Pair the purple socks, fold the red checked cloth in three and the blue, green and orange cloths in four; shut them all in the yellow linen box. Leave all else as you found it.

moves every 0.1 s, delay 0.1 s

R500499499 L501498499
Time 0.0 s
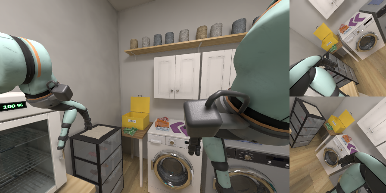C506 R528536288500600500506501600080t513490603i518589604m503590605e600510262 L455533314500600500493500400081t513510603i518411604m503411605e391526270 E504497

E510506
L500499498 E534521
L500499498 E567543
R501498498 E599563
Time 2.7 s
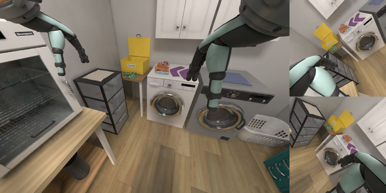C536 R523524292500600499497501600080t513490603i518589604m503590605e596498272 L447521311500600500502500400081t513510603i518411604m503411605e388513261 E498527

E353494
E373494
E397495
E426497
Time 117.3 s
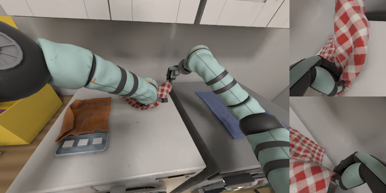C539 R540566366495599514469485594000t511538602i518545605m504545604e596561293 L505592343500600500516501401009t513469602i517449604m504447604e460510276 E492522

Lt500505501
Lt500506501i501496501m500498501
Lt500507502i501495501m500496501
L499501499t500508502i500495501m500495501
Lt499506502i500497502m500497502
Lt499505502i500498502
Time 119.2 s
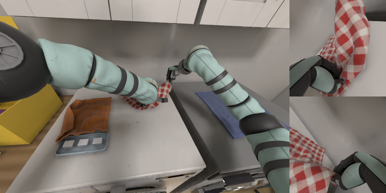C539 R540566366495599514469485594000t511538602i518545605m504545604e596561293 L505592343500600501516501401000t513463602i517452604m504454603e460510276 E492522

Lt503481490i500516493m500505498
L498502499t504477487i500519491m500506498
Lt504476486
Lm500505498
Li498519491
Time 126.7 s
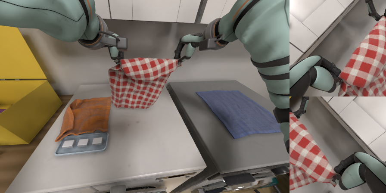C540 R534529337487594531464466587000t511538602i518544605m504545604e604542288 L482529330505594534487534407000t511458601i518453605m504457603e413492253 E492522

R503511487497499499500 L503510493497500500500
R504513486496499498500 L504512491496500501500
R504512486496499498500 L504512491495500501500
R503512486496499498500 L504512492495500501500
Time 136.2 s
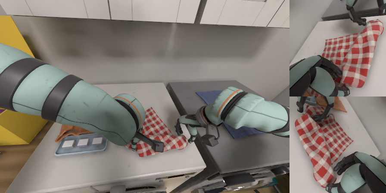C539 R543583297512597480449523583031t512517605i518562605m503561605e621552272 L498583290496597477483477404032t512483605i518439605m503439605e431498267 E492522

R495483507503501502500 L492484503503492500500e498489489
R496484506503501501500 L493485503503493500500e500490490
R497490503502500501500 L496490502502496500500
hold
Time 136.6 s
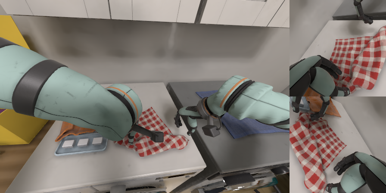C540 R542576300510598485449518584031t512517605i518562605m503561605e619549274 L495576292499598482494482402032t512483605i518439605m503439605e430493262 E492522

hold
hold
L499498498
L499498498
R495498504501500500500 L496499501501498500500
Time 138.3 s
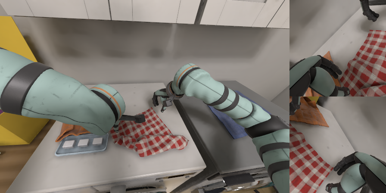C539 R521577328502600497448504585031t512517605i518562605m503561605e598562291 L478577303500600497532497405032t512483605i518439605m503439605e426492260 E492522

R493498507 L495499502502496500500
hold
L500498498
hold
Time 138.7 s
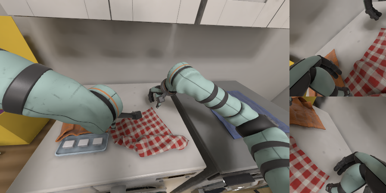C539 R517577333501600500448500585031t512517605i518562605m503561605e594563293 L476577305500600500538500408032t512483605i518439605m503439605e426492260 E492522

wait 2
L500499499
hold
L500499499
L500499499
hold
R499500499t500499500i500501500m500501500 L500499499t501501500i500499500m500499500
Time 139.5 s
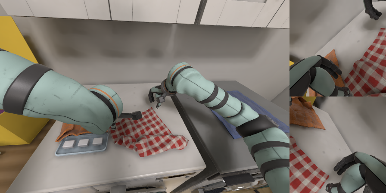C539 R517577333501600500448500585031t512517605i518562605m503561605e594563293 L476577305500600500538500408032t512483605i518439605m503439605e426492260 E492522

R499504499500502501500e497509500 L498503500500499500500
R499507500500503501500t500498500i500502500m500502500 L496508501500497500500i500498500m500498500
R498509500500503500500i500501500 L496510501500496500500t500501500
R498510500500503500500t500498500i500501500m500502500 L496510501500496500500t500502500i500498500m500498500
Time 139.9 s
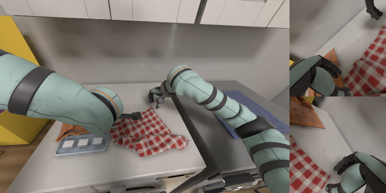C539 R517579333500600500450500587033t512517604i518563605m503562605e594565293 L475579305500600500540500408033t513484605i518438605m503438605e427492261 E492522

R498510500500503500500i500501500m500501500 L495510501500496500500i500499500
R498510499500502500500 L496510501500497500500
R499510499 L497510501
R499509499500501500500 L499510500
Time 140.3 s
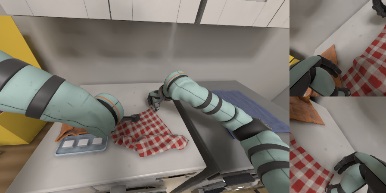C539 R517584334500600500454500589036t512515604i518564605m503564605e593568292 L473584306500600500545500411037t513485605i518436605m503436605e428494264 E492522

R500509499 L500510499
R500509499 L500508498
L500504498
R499500498
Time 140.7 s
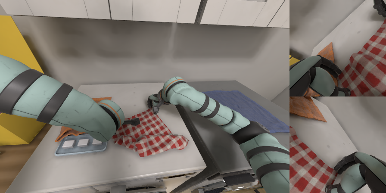C539 R517589334500600500455500589036t512515604i518564605m503564605e593571291 L473589306500600500545500411037t513485605i518436605m503436605e430497266 E492522

hold
hold
R500499499 L500500499
R500502499 L500503499
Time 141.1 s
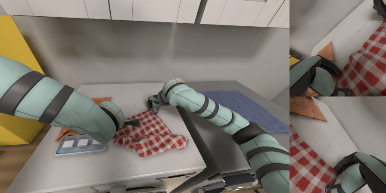C539 R516589333500600500455500589036t512515604i518564605m503564605e593572291 L473589306500600500545500411037t513485605i518436605m503436605e430497266 E492522

R500505499 L499505499
R500506499 L499506500
R499506499 L500506499
L500505498
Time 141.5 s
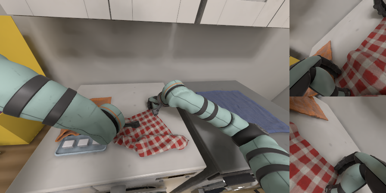C539 R517592334500600500455500589036t512515604i518564605m503564605e594573290 L473592306500600500545500411037t513485605i518436605m503436605e430498268 E492522

Rt501499500
R500502500t502499500 L499503500
Lt500502500
L499502500
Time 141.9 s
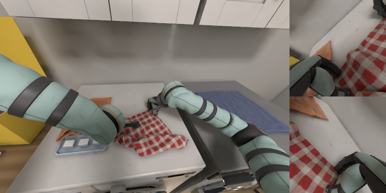C539 R516592334500600500455500589036t512515604i518564605m503564605e593574291 L473592307500600500545500411036t513485605i518436605m503436605e430499269 E492522

R500501500
L499501499
Rt502499500
R499500499t502499501
Rt501501500i500498500m500499500
R499501499t500506500i500496500 Lt500494499i500504499m500502500
Rt501512498i500492499m500496499 Lt501487498i500508499m500504499
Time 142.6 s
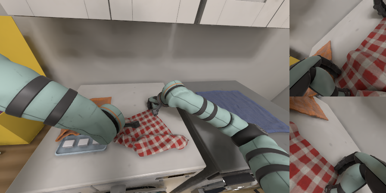C539 R516592334500600500455500589036t513514604i518564605m503563605e593573291 L473592307500600500545500411037t513485604i518436605m503436605e430499268 E492522

R500501499t501517497i500490498m500494499 Lt501483497i500511498m500505499
L500501499m500505499
Rt500505499i500496500 L500501499t500495499m500504500
Rt500499501i500500501m500498501 L500501499t500501501i500501501
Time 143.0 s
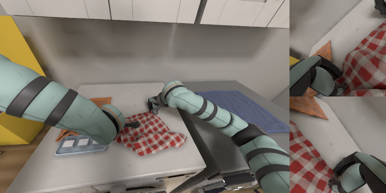C539 R516592334500600500455500589015t514528602i518554604m503558604e594573291 L473592306500600500545500411015t513471602i518446604m503441604e430499268 E492522

R500501498t499496502 Lt500504501i500499501m500501501
Rt499496502i500501501 Lt500504501i500498501
Lt500504501
Rm500499501 L499502499i500498501m500500501
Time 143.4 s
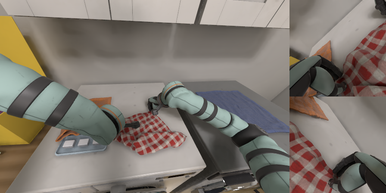C539 R516592334500600500455500589015t513528603i518554605m503556605e594574291 L473592307500600500545500411015t513473603i518447604m503444604e431499268 E492522

Rt500496500i500502500m500501500 Lt499504501i500497501m500499501
Rt500493501i500504501m500503501 Lt499506501i500494501m500497501
Rt500492501i500506501m500505501 Lt499508501i500493501m500496501
Rt500492501i500506501m500505501 Li500493501m500496501
R499502500t500492501i500507500m500505500 Lt500507501i500494501m500496501
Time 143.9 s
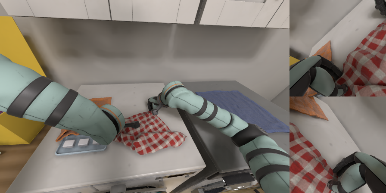C539 R516592334500600500455500589021t513523604i517556605m503558605e593574291 L473592307500600500545500411022t513478604i517444605m503442604e430499269 E492522

Rm500504500 L499502500t500506501i500494501m500496501
Rt500494501i500505501 Lt500506501
R500501499t500498501i500500501m500499501 Lt500502501i500497501m500498501
R500501499t500505500i500497500m500499500 L500502499t501494499i500503500m500502500
Rt501513497i500492498m500496499 L500501499t501487497i500508498m500504499
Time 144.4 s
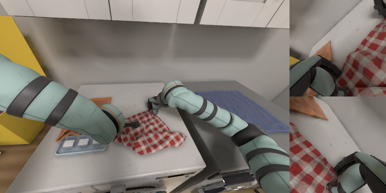C539 R516592334500600500455500589030t513519604i517562606m503561605e593573291 L473592307500600500545500411030t512482604i517440605m503440605e430499269 E492522

Rt501518495i500489497m500494498 Lt502483496i500511498m500506499
Lt501486497i500509498m500505499
R500501499i500494499m500496500 L499501498t501491498i500506499m500504500
Rt501505499 Lt500496499
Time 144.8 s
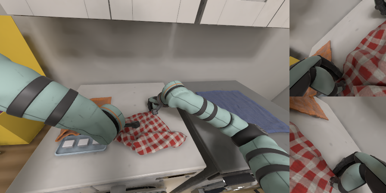C539 R516592334500600500455500589008t513533601i517553603m504556603e594573290 L473592307500600500545500411007t514467601i517449603m503445604e431499268 E492522

Rt500502500 Lt499501501i500500501
R499501499t500498502i500500501 L500501499t499504502i500499501
Rt500497502 Lt499505502i500498501m500500501
Rt500496502i500502501 Lt499505502
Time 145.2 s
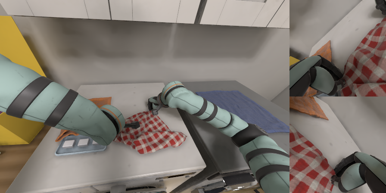C539 R516592334500600500455500589004t513535601i517550603m504553604e594574291 L473592306500600500545500411004t514466602i517451604m503447604e430499268 E492522

R500502499t500496501m500500501 L499502499
Rt500497501i500503501 Lt500503501i500497501
Rt500496501 Lt500504501m500499501
Rt500494502m500500501 Lt500505501
R499501499t500498501m500501501 Lt499506501i500497501
Rt500503499i500499500m500499500 Lm500499501
Rt501507498i500496499 Lt499506502i501496502
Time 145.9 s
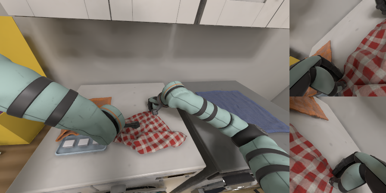C539 R516592334500600500455500589009t513530603i517551604m504553604e593574291 L473592307500600500545500411008t513470603i517450604m503448604e430499269 E492522

Rt501508498m500498500 L500502499t500503502i501498502m500500502
Rt501509497i500495498m500497499 Lt500500501i500499501m500499501
R500502500t501509497i500494498 L499502500t501492498i500504499m500503500
Rm500498499 Lt501487495i499508497m500505498
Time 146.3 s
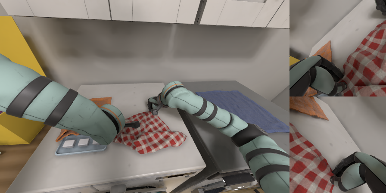C539 R516592334500600500455500589002t513535602i517549604m504551604e593574291 L473592307500600500545500411010t513471604i518450605m503448605e430499268 E492522

L500502499
R500501499m500498500 Lt501491497i500506498m500503499
Rt502508497
Ri499494498 L499501499t501491497
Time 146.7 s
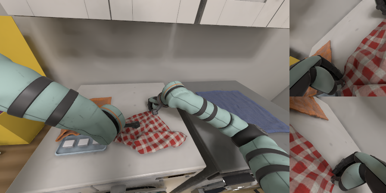C539 R516592334500600500455500589000t513536602i518549604m504549603e594574291 L473592307500600500545500411000t513465602i517453604m503452604e431499268 E492522

Rt502508497 L499502499i500506498m500503500
hold
R499502499i500493499 Lt501492497i499505498
Rm500499500 Lt500494498i499504499m500501500
Rt502509497i500493498 Lt501492497i499505498m500502499
Rm500498500 Lt501490497i500507498
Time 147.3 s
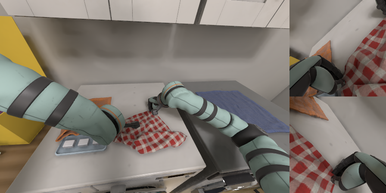C539 R516592334500600500455500589000t512536602i518548604m504548604e593574291 L473592307500600500545500411000t513465602i517453604m503453604e430499269 E492522

Rt502510496i500493497 Lt501490496
R500502499
Rm500498499 Lt501489496m500503499
Li499507497
hold
Li499508497
Lm501503499
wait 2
R499501499
R499498499 L499499499500499500500
R499495500 L499496499
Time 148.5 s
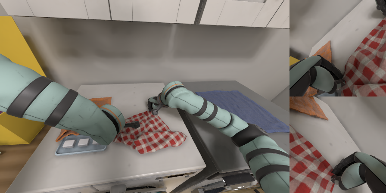C539 R516592334500600500455500589000t513537602i518548604m503548604e593574291 L473592307500600500545500411000t513465603i517454604m504453604e430499269 E492522

R499492500 L499493499m500504499
R500490498500499500500 L499491499
R500490498 L500490498
R500490499 L500490499t501488495i500509497
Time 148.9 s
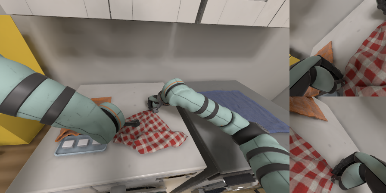C540 R516590333500600500454500589000t513537602i518548604m503547603e594572291 L473590306500600500546500411000t513465603i517453604m504453605e430497266 E492522

R501489499500502500500 L501490501499501500500
R503489498500503500500 L502489503500503500500
R504488497500504500500 L503488503500504500500m500504498
R504487497500504500500 L503488503500504500500
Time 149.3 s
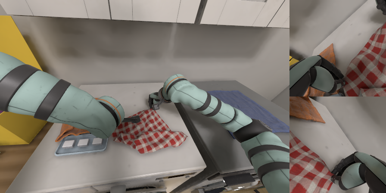C539 R517586333500600500456500590000t513537602i518548604m503547603e594568292 L473586307500600500544500410000t513465603i517454605m504454605e429495265 E492522

R503487498500504500500 L502488503500504500500
R503488498500503499500 L502488503500503500500
R502493498500502499500 L502492502500502500500
hold
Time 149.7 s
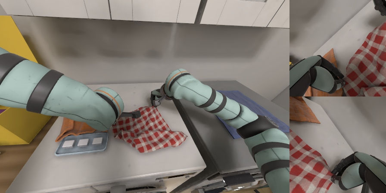C539 R519581333500600500461500592000t513537602i518548604m503547603e595564292 L475581309500600500539500408000t513465603i518454605m503454604e427494263 E492522

hold
hold
R503490499501501501500 L501490501502502500500
R507481498502502501500 L503481504503505500500
